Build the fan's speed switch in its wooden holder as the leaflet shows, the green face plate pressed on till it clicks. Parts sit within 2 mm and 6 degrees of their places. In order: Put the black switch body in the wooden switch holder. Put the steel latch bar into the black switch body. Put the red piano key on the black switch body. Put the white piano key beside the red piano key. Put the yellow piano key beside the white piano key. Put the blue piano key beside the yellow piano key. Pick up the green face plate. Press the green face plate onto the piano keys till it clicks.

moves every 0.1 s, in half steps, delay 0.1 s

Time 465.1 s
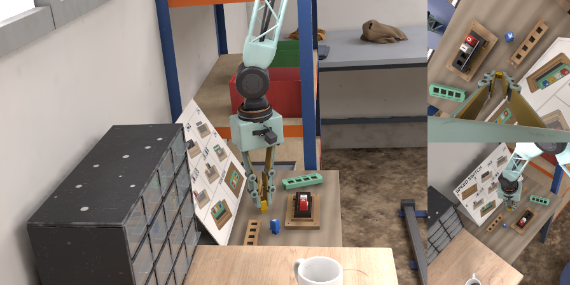C523 R513689585500600500405500468017e559496583

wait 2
R500496500
R503490499
R513472499500506500500
R530454499500516500500
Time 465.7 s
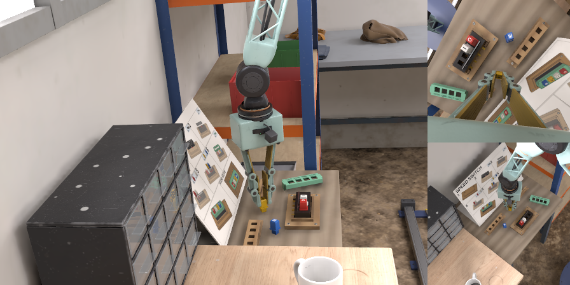C523 R514687585500600500405500469017e561494583

R562440494500530500500
R589438491501544498500
R603450491499550497500
R602464493499550494500
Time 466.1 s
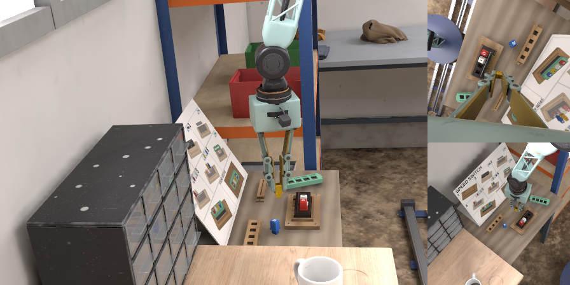C523 R530675583498600500400498497017e575480582

R577488495499538494500
R548504497499524494500
R521520498
R506526499
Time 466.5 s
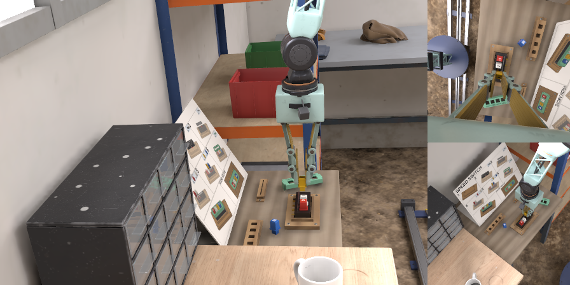C523 R542674583499600500401499517017e578477582

R500526500
R499524502500502500500
R499514502
R500508500
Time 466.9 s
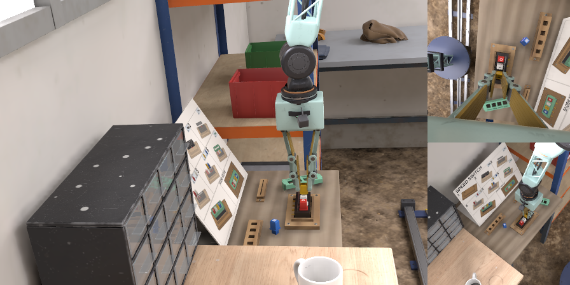C523 R542679583500600500402500517017e574481582

hold
hold
hold
hold
hold
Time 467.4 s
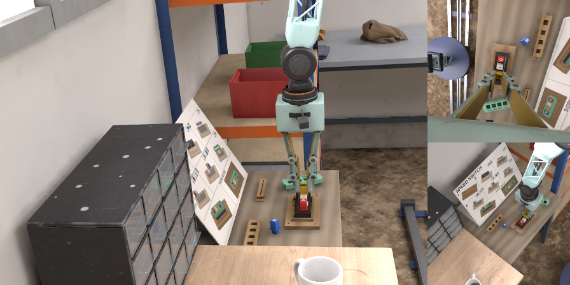C523 R542679583500600500402500517017e574481582

R500502500
hold
R500506500
R500510500
R500516500
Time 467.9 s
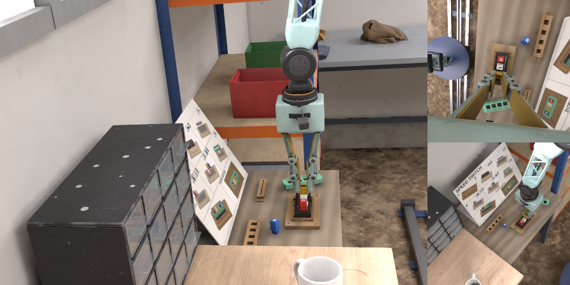C523 R542681583500600500402500517017e573482582

R500518500
R500516500
R500512500
R500508500
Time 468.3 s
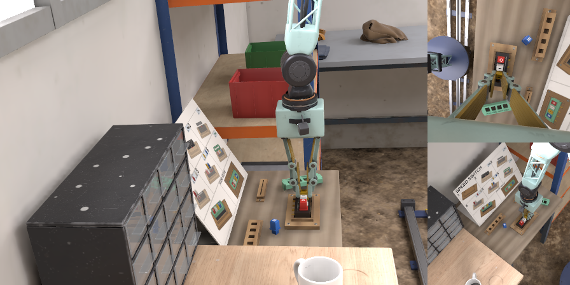C523 R542684583500600500402500517017e570485582

hold
hold
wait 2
R500502500500498500511
hold
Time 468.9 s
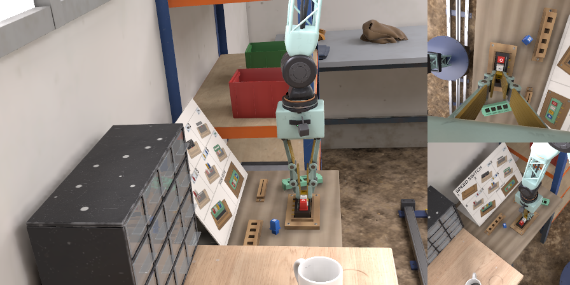C523 R542684583500600500401500517018e569485582

hold
hold
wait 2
R500498500
R500494500
